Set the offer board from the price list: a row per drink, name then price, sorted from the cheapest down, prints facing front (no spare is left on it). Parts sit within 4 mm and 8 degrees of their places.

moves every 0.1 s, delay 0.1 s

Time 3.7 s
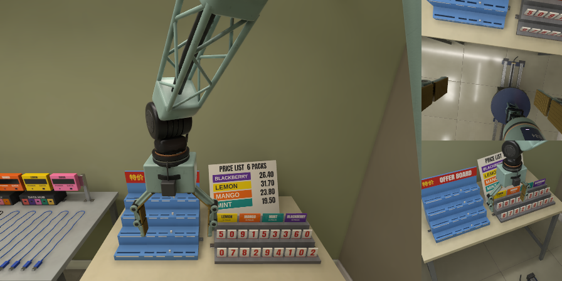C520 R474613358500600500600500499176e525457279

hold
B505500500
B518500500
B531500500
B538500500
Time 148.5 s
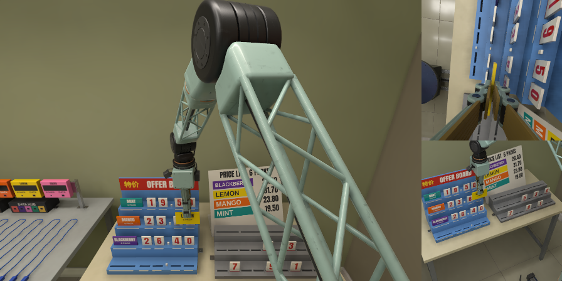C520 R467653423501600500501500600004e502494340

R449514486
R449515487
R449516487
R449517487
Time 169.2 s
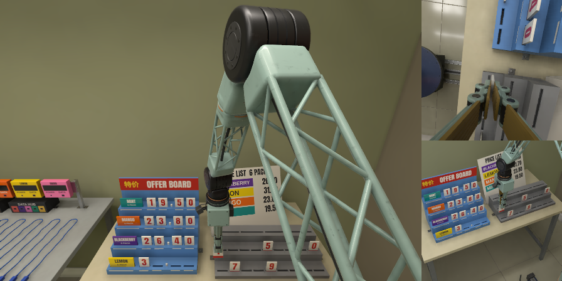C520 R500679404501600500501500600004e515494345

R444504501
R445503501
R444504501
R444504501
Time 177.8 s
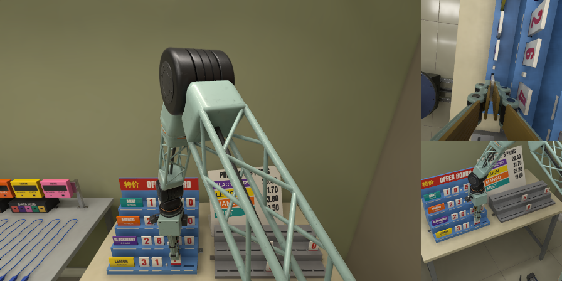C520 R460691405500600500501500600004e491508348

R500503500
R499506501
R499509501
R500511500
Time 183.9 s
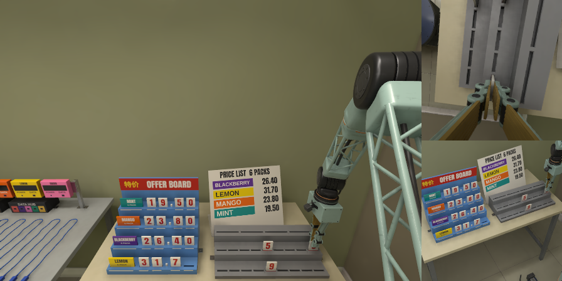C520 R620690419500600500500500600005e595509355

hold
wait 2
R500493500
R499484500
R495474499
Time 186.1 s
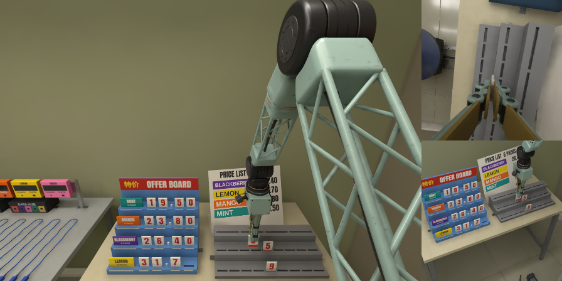C520 R540673411502600500501500600004e543490345

R448507495
R448508496
R448508496
R448508496
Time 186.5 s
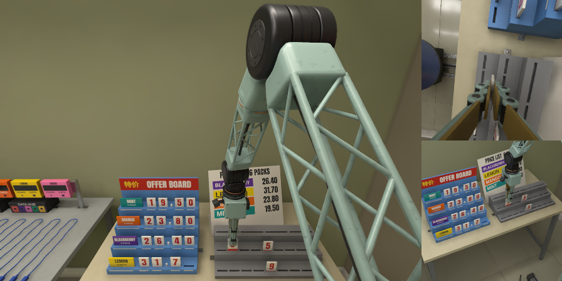C520 R517676409501600500501500600004e528493346

R448509495
R449511495
R449512496
R449513496
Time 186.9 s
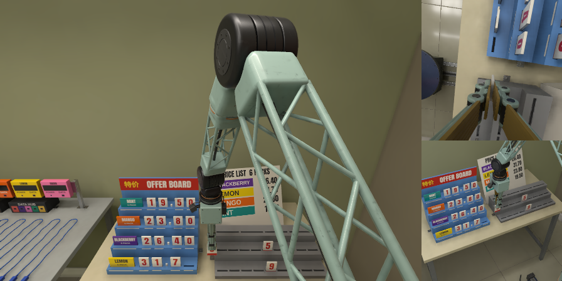C520 R494681407501600500501500600004e514497346

R451515496
R459518496
R469518497
R482517499
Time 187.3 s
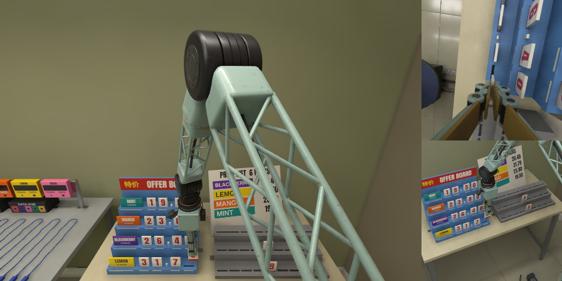C520 R476688405502600500500500600004e501503348

R492514500
R498509500
hold
hold
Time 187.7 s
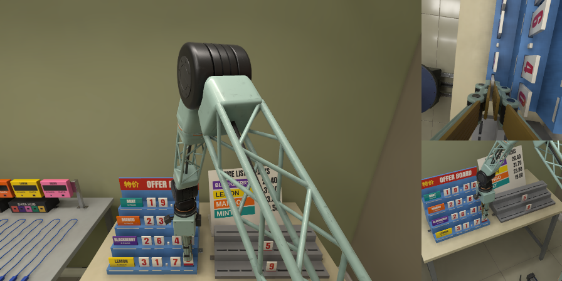C520 R474692405500600500500500600004e499506350

hold
R500502501
R501505501
R501509501
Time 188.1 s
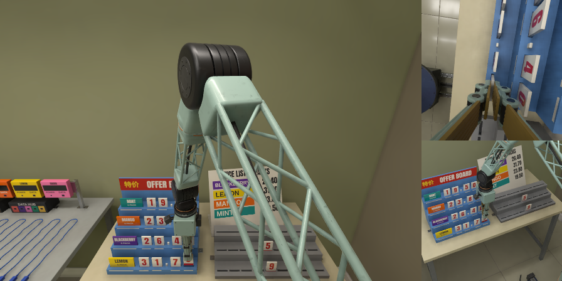C520 R474693405500600500500500600004e499506351

R500511500
R500510500
R500510500
R500504500
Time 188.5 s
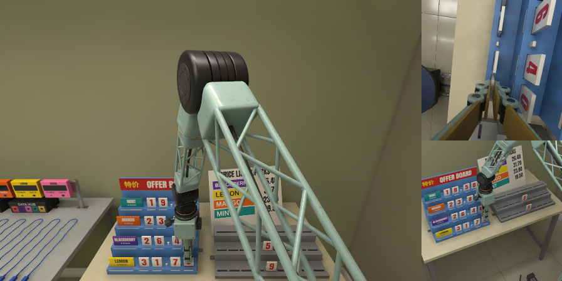C520 R474697405500600500501500600004e498509353

hold
R500500500
hold
R500500500500500500512
hold
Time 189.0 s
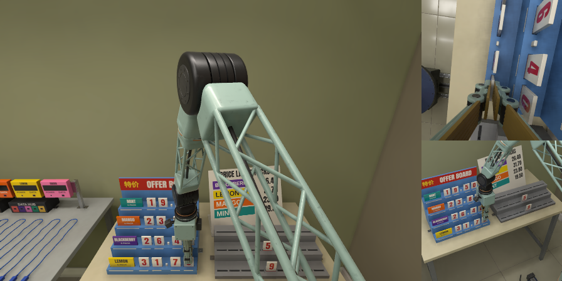C520 R474697405500600500500500600004e498509353

hold
hold
hold
hold
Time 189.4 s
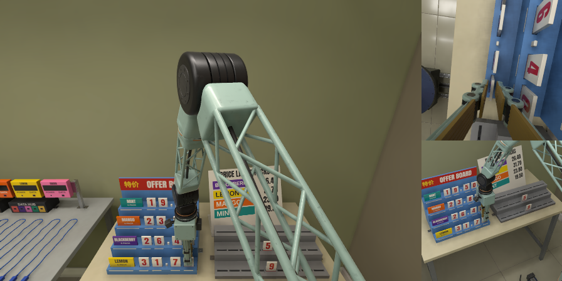C520 R474697405500600500501500600018e498509353

R500499500
R500491500
R500482500
R502469498
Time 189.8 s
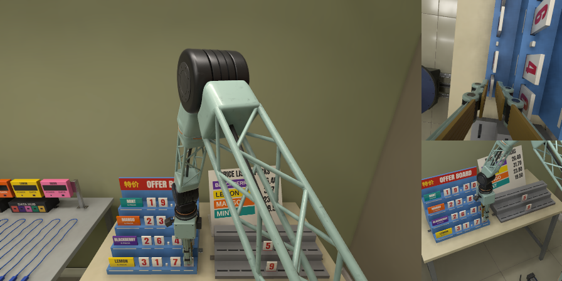C520 R474693405500600500501500600018e499506351

R507462496500500500540
R517463491500500500540
R528471486499500500540
R537479481499500500540
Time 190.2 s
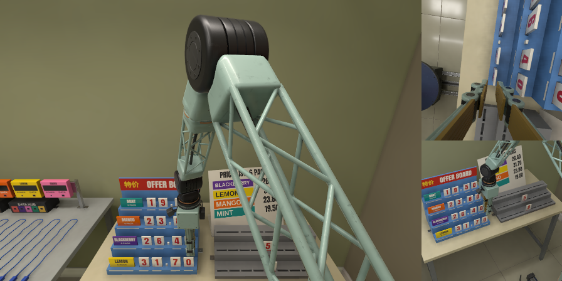C520 R481678401499600501500499600032e507494341

R543483478499500499540
R545486477499500499534
R544486477
R539487479
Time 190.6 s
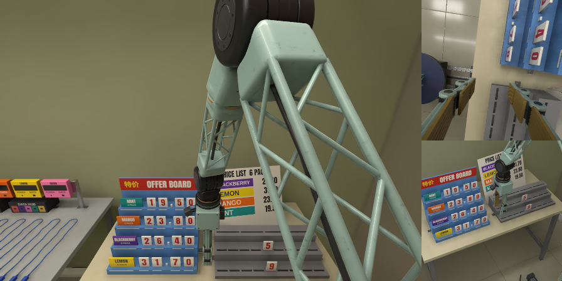C520 R500671391498600501500499600081e520484333

R532490483
R523494488
R514496492
R506498497
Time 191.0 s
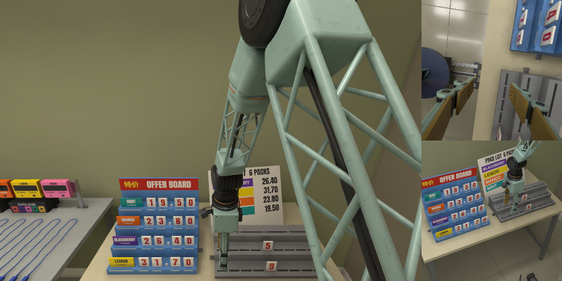C520 R511667385499600501500499600081e527479329

hold
hold
R500501500
hold
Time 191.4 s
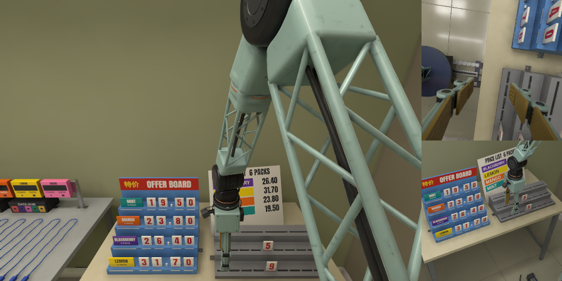C520 R512667385500600500500500600081e527479329

hold
hold
hold
hold
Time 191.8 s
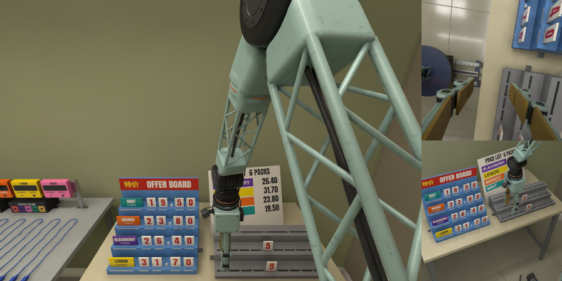C520 R512667385500600500500500600081e527480329

hold
hold
hold
hold
